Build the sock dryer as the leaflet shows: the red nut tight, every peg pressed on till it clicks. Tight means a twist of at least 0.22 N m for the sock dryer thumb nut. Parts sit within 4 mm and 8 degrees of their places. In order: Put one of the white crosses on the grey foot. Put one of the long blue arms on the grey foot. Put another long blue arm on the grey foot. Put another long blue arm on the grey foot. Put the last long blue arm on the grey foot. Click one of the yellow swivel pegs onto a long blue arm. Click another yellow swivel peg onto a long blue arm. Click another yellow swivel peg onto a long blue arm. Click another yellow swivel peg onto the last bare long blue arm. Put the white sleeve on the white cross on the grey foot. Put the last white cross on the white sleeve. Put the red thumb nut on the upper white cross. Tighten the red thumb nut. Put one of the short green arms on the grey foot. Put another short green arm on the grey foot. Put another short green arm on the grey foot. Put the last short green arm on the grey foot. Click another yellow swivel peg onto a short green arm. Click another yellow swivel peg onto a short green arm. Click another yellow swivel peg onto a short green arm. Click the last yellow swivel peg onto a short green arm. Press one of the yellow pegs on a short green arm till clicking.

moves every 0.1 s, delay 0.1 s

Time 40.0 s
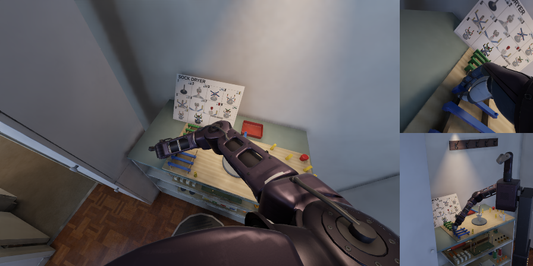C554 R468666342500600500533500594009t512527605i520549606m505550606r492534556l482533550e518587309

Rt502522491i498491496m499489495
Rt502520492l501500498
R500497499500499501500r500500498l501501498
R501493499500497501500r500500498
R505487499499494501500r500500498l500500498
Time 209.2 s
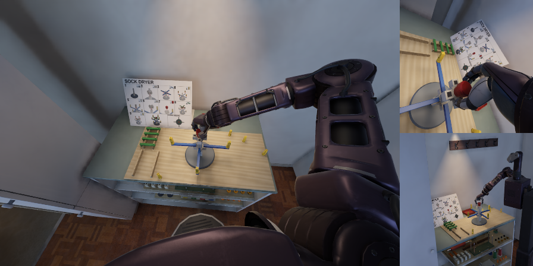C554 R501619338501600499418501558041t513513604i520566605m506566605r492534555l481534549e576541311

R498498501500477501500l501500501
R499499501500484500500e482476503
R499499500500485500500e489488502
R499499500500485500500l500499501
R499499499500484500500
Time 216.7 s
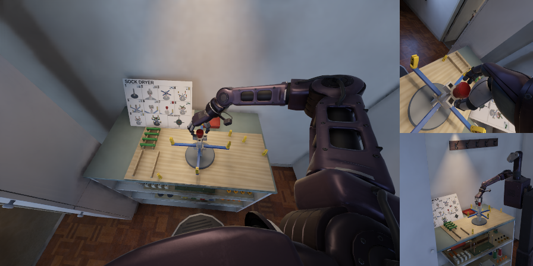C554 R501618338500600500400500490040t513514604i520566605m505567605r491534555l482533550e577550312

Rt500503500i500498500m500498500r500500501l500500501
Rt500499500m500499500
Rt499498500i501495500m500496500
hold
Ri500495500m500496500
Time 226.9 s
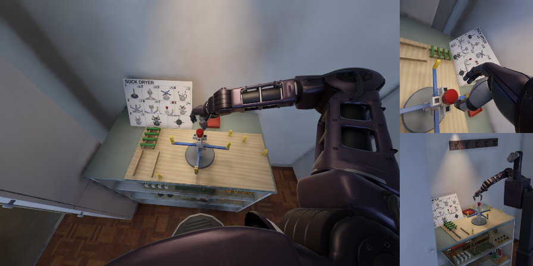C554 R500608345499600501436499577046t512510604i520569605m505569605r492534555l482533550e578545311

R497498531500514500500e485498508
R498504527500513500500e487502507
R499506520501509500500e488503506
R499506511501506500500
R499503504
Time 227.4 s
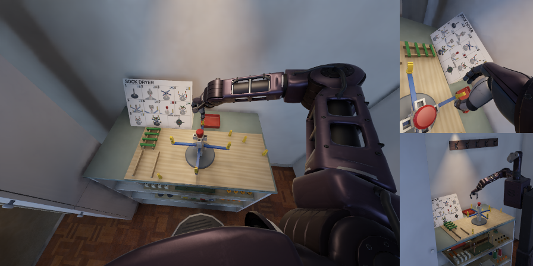C554 R500609358499600500452499587046t512510604i520569605m505569605r492534555l482533550e572545314

hold
hold
hold
B500503499
B500510497
B500519494
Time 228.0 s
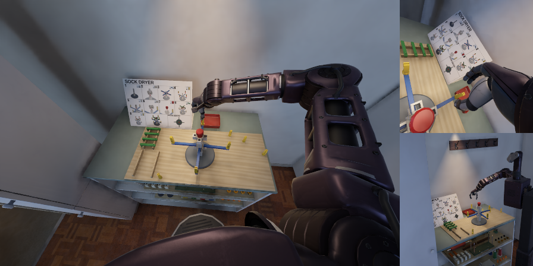C554 R499610358499600501452499588046t512510604i520569605m505569605r492534555l482533550e571546314

R496500498500500499500 B500528492
B499536489
B499544487
B500551484
B500557483
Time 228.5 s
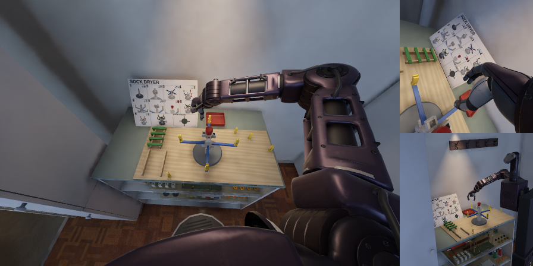C554 R499610358500600501452499588046t512510604i520569605m505569605r492534555l482533550e572546315

B500563481
R498499499 B500567480
B500570479
B500573478
B500575477
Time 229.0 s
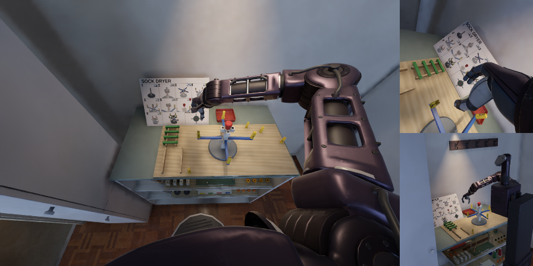C554 R499610358500600501452499588046t512510604i520569605m505569605r492534555l482533550e571546314

B500575477
B500575477
B500573478
B500570479
B500566480
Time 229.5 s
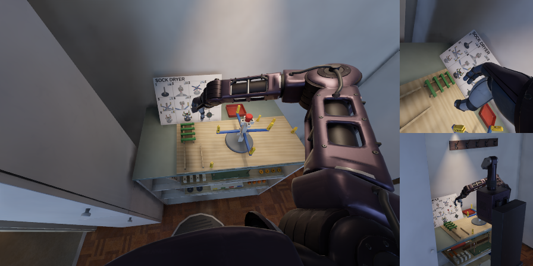C554 R500610358500600501452499588046t512510604i520569605m505569605r492534555l482533550e574546315

B500560482
B500555484
B500548486
B500541487
B500534489
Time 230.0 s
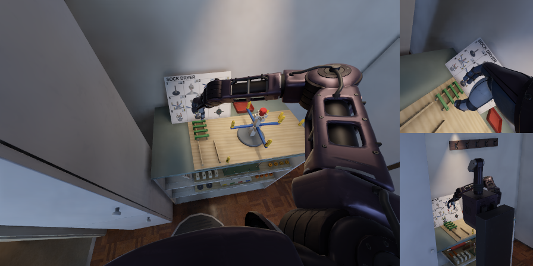C554 R500610358500600501452499588046t512510604i520569605m505569605r492534555l482533550e572546314

B499525492
B499515496
B500507498
hold
hold
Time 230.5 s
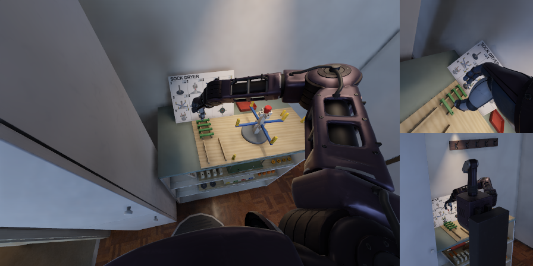C554 R500610358500600501452499588046t512510604i520569605m505569605r492534555l482533550e572546314

hold
hold
hold
R499503500500501500500
R500508503500502500500
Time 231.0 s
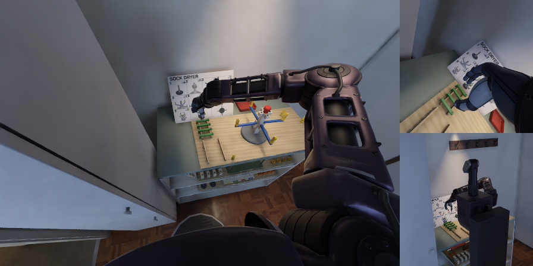C554 R500610358500600501453499588046t512510604i520569605m505569605r492534555l482533550e571546314

R501517507500504500500
R500525512500505500500
R500536516500507500500
R500544519500509500500t500506500i500494500m500494500
R501551521501510500500t500512500i500488500m500488500e478531506
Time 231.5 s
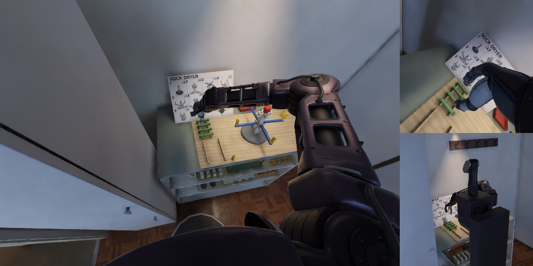C554 R500627366500600500463500593040t512513604i520566605m505566605r492534555l482533550e566555316

R501554522501510500500t500512500i500488500m500488500
R501553521501510500500t500504500i500499500m500498500
R501550520500509500500t500501500i500497500m500497500
R501542516501508500500t500501500
R500534512501506500500t501509498i500493499m500493498r500500498l500500499
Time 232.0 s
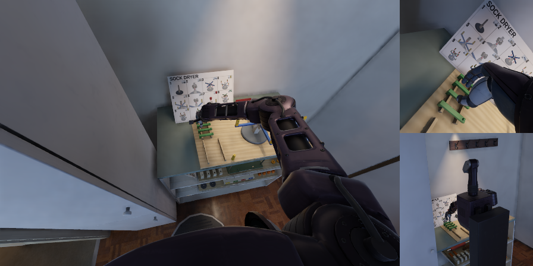C554 R501651376500600500478500597023t513521604i520556605m505557605r492534555l482533550e553572317

R500523508501504500500t500502500i500499500m500498500r499500500l500499500
R499513505501503500500t501508498i500496499m500496498r500500499l500500499
R499505502t500498501i500502501m500502501r500500501l500500501
hold
R500499499t499496501
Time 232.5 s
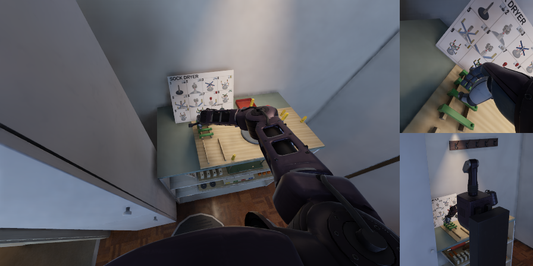C554 R501657378500600500481500598018t513524604i520556606m506555605r492534555l482533550e548577316

hold
hold
R499502499
R500506499
R500511499e493505499
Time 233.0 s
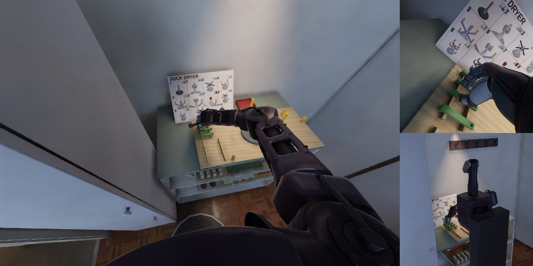C554 R501658378500600500481500598020t512523604i520556606m506556605r492534555l482533550e548578316

R500515499
R500516499
R500515499
R499510499
R499506499
